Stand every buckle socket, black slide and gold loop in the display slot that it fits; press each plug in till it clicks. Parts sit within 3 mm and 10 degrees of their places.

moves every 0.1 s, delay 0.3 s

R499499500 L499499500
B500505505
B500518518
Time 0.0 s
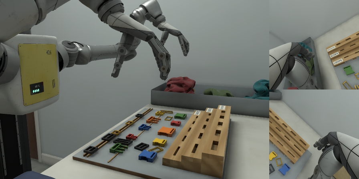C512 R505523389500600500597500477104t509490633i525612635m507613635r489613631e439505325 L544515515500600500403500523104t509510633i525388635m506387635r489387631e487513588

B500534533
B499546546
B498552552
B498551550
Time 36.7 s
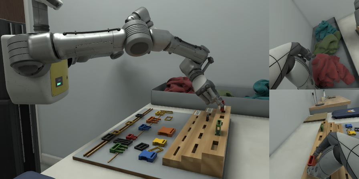C512 R586563465564571469455501411012t515529634i517566635m507549568r489547560e502500457 L536515578500600500400500502104t509510633i525388635m506387635r489387631e464513637

R503500498500501501500t500510498
R501501498t500510498
R499502499t500510497
R498503499t500511497
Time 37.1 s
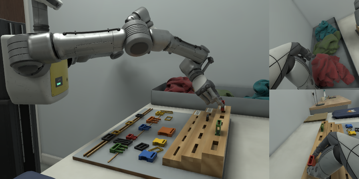C512 R587563465563571469455501411013t515529634i517567636m507549568r489547560e501500457 L536515578500600500400500502104t509510633i525388635m506387635r489387631e464513637

R499505499t500511497
R499508499t500511498
R498509499t499510498
R498506499t499510498
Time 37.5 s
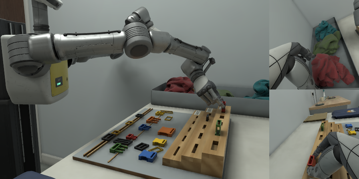C512 R588564464563571468454501411013t515528634i517566636m507549567r489547560e502502458 L536515578500600500400500502104t509510633i525388635m506387635r489387631e464513637

Rt499510498
Rt500511498i502489497
Rt500513497i502487496
Rt500510498i502489497
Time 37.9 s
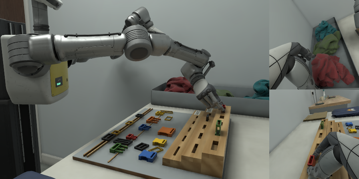C512 R588567464563571468455501411013t515529634i517567636m507549567r489547560e502504459 L536515578500600500400500502104t509510633i525388635m506387635r489387631e464513637

Rt500503499i500496499
Rt500499500i499500500
Ri500501500
Rt500499500i500501500
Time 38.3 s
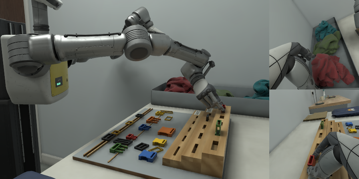C512 R588567464563571468455501411013t515529634i517567636m507549567r489547560e502504459 L536515578500600500400500502104t509510633i525388635m506387635r489387631e464513637

Rt500498500
Rt499496500i499502499
Rt499492500i500508499m500499503r500499503
Rt498487500i500513499m500499505r501497506
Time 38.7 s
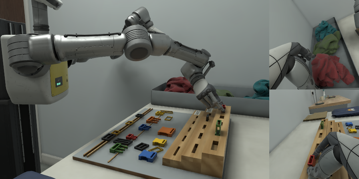C512 R588567464563571468455501411015t515528634i517570636m507549567r489547560e502504459 L536515578500600500400500502104t509510633i525388635m506387635r489387631e464513637

Rt497483500i500513500m500499509r501497507
Rt497481499i500511500m500499508r500498507
Rt497479498i500509500m500500506
R499501499t497479497i500510500m500500504r500500503
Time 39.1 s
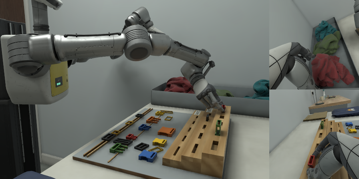C512 R588567464563571468455501411020t514525634i516574635m507548569r489546562e502504459 L535515578500600500400500502104t509510633i525388635m506387635r489387631e464513637

Rt497481498i500508500r500500502
hold
Ri500502500
Rt500497500
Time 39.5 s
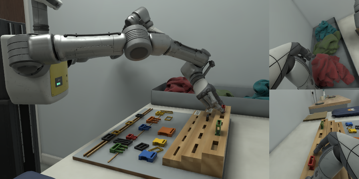C512 R588567464563571469454501411050t511503632i516590635m507547579r489543570e502504459 L535515578500600500400500502104t509510633i525388635m506387635r489387631e464513637

Rt500501500
Rt500502500
Rt501504500
Rt501507501
Rt501508501
Rt501507501
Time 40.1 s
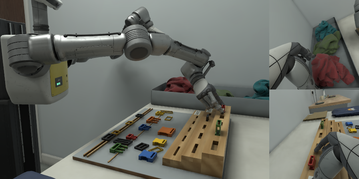C512 R588567464563571469455502411061t510494632i516595635m507547580r489543571e502504459 L535515578500600500400500502104t509510633i525388635m506387635r489387631e464513637

Rt501505500
Rt501504500
R498500498t501504500
R497499498
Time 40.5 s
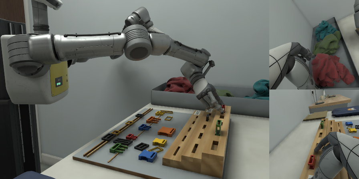C512 R588567465563571469455502411055t510500633i516595635m507547580r489543571e502504459 L535515578500600500400500502104t509510633i525388635m506387635r489387631e464513637

R493494500t501503500
R488487502
R484477500500499501500t500500501
R483470496501496502500t500500501
R483474490503483509500
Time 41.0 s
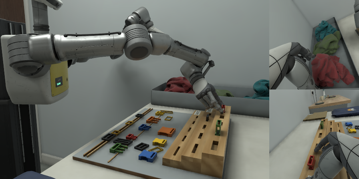C512 R587566465563571469455501411051t511505633i516595635m507547580r489543571e502502458 L536515578500600500400500502104t509510633i525388635m506387635r489387631e464513637

R482482487504468516500t500501500
R478488486503460520500
R476491487501459521500
R475495488498459521500
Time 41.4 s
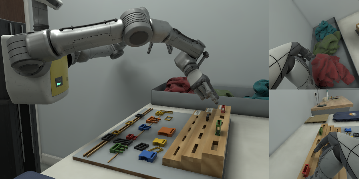C512 R580557464562575476464500407050t511505634i516595635m507547580r489543571e500488447 L536515578500600500400500502104t509510633i525388635m506387635r489387631e464513637

R474498489495459521500
R473500489492460519500
R472502489490460518500
R470505490487460516500e484493472
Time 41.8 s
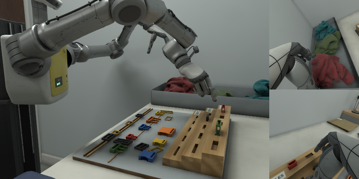C512 R570554460541591508523498403050t511506634i516595635m507547580r489543571e493474421 L535515577500600500400500502104t509510633i525388635m506387635r489387631e464513637

R469507491485460514500e485493478
R469508492483460511500
R469509492482460508500
R469512492481461505500
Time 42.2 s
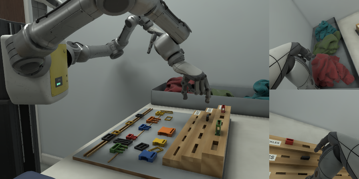C512 R557555456511599509574498433050t511506634i516595635m507547580r489543571e486469405 L536515578500600500400500502104t509510633i525388635m506387635r489387631e464513637

R469513492480461503500
R469515493479460500500e491494492
R470516494480460496500e492496492
R472517494481460493500e492500489
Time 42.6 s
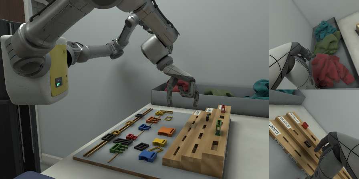C512 R544560452501599484599496486050t511506634i516595635m507547580r489543571e480467398 L536515578500600500400500502104t509510633i525388635m506387635r489387631e464513637

R474517493482460491500e492505484
R478519493484460488500
R481519494487460486500e487529463
R486518495491468488500e484539457
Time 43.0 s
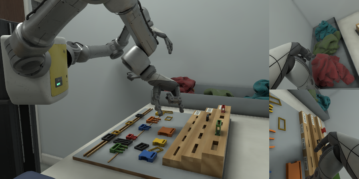C512 R533566448524589462589496545050t511506634i516595635m507547580r489543571e476465393 L535515578500600500400500502104t509510633i525388635m506387635r489387631e464513637

R492514496494479491500e484541460
R497508497497490495500e490528476
Re496512491
hold
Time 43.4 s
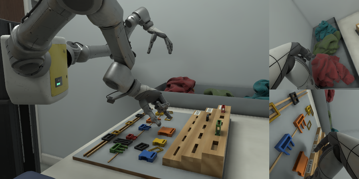C512 R527573446559574468551496586050t511506634i516595635m507547580r489543571e471475379 L536515578500600500400500502104t509510633i525388635m506387635r489387631e464513637

R500499500501500500500
hold
hold
R499509500e502518494
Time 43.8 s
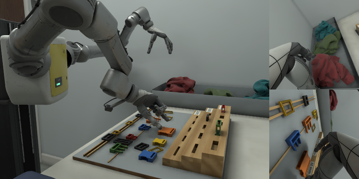C512 R526576446565571472543496590050t511506634i516595635m507547580r489543571e468482373 L536515578500600500400500502104t509510633i525388635m506387635r489387631e464513637

R499517500e501535488
R500517499e499536487
R500512499e499527492
Re499515496
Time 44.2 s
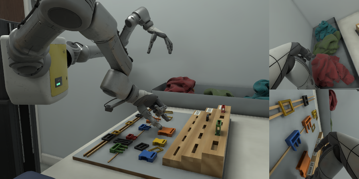C512 R526577446565571472543496590050t511506634i516595635m507547580r489543571e468484372 L535515578500600500400500502104t509510633i525388635m506387635r489387631e464513637

R499501500500500499500
hold
hold
hold
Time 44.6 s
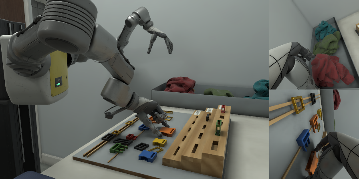C512 R527583446565571472543496590050t511506634i516595635m507547580r489543571e467495368 L536515577500600500400500502104t509510633i525388635m506387635r489387631e464513637

hold
hold
R498499501
hold
R499500500
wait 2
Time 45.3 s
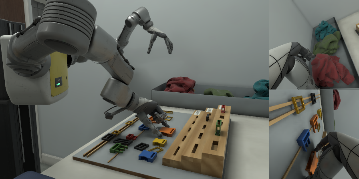C512 R527582446565570472543496590050t511506634i516595635m507547580r489543571e467496367 L536515577500600500400500502104t509510633i525388635m506387635r489387631e464513637

Rt501504500i500496500
Rt501505500i500494500
Rt501505500
Rt501505500i500495500
Rt501505500i500495500
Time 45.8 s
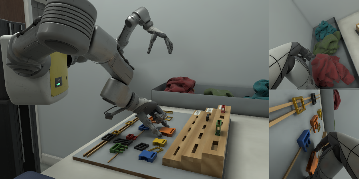C512 R526583446565570472543496590049t511506634i516595635m507547580r489543571e467496367 L536515577500600500400500502104t509510633i525388635m506387635r489387631e464513637

Ri500495500
Ri500495500
Ri500495500
Rt501504500i500495500
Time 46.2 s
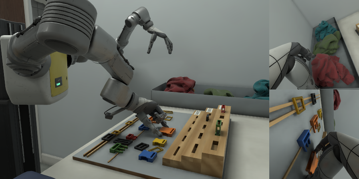C512 R526583446565570472543496590042t512510634i516588635m507547580r489543571e467496368 L536515577500600500400500502104t509510633i525388635m506387635r489387631e464513637

Rt500499500i500499500
Rt500507500i501493499m500500499r500500499
Rt501515499i502486498m500500496r500500497
Rt501522498i502481496
Rt501521498m500500497r500500497
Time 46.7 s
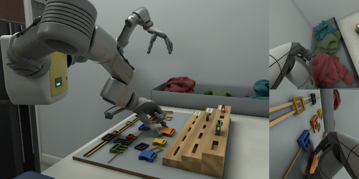C512 R526582446565570472543496590039t512511634i516583635m507547580r489543571e467496368 L536515577500600500400500502104t509510633i525388635m506387635r489387631e464513637

R500492498t501521497i502480496m500500497r500500497
R501478495501501500500t501521497i502481496m500500497r500500497
R504469492503510504500t501521497m500500497r500501497
R507469489507524510500t501520497m500500497r500501497
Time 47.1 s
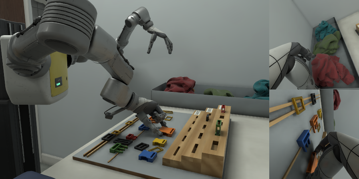C512 R526582446565570472543496590035t512513634i517580635m507547576r489543568e467496368 L535515577500600500400500502104t509510633i525388635m506387635r489387631e464513637

R511471486510534514500t501520497m500500497r500501497
R513474482513537514500t501520497m500500497r500501497e505481511
R513475479515538512500t501520498m500500497
R513476475516538510500t501520498m500501498r500501498
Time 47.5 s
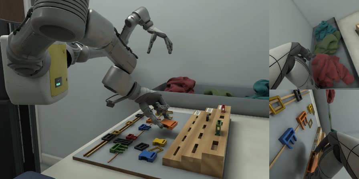C512 R528574443559574468552495585034t513514634i517581635m507547573r489544565e465488368 L535515577500600500400500502104t509510633i525388635m506387635r489387631e464513637

R513478472517537508500t501520497m500501498r500501499
R513480470518537505500t501520497m500501499r500501499
R513482468518537502500t501520497
R513484467518537500500t501520497
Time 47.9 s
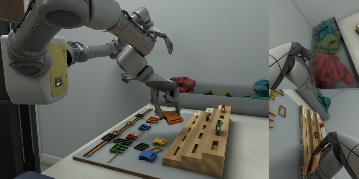C512 R532563434519591463592496539035t513514634i517581635m507547569r489545561e465482370 L536515578500600500400500502104t509510633i525388635m506387635r489387631e464513637

R512486467518536497500t501520497e491499495
R512487467517536494500t501520497e491501494
R511488467516537492500t501520497e492502494
R509491467515537490500t501520497
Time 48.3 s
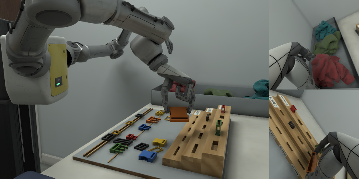C512 R538556422499599485599498485035t513514634i517581635m507548568r489546560e460482367 L536515577500600500400500502104t509510633i525388635m506387635r489387631e464513637

R509493469513537488500t501520497
R508496471512538486500t501520497
R507499473510538484500t501520497
R506500476507538483500t501520497
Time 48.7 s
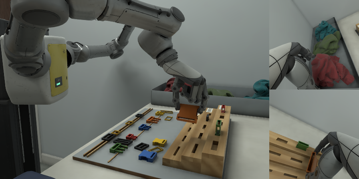C512 R543551409508599509577500436035t513514634i517581635m507548568r489546560e455482363 L536515577500600500400500502104t509510633i525388635m506387635r489387631e464513637

R506503479505538482500t501520497
R505506483502538481500t501520497e524506513
R504509487499539480500t501520497
R504512491497539480500t501520497
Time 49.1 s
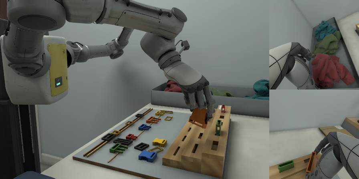C512 R548550397536592513531501405035t513514634i517581635m507548568r489546560e455484363 L535515577500600500400500502104t509510633i525388635m506387635r489387631e464513637

R503515494496533484500t501520497
R502517497496523490500t501520497
R500514498497512495500t501520497
Rt501520497
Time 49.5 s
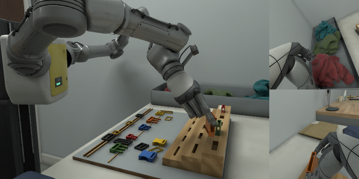C512 R552553390561578487476502403035t513514634i517581635m507548568r489546560e466488369 L535515577500600500400500502104t509510633i525388635m506387635r489387631e464513637

R499500500499501499500t501520497
R499499501t501520497
R499500501500500500500t501520497
R499500500t501520497
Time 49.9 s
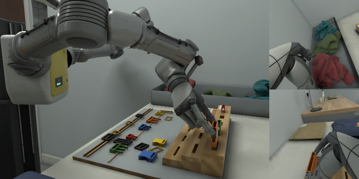C512 R552559388564571470455502411035t513514634i517581635m507548568r489546560e474493374 L536515577500600500400500502104t509510633i525388635m506387635r489387631e464513637

R501499499501500502500t501520497
R502500498503501505500t501520497
R502501498504501505500t501520497
R501501499t501520497
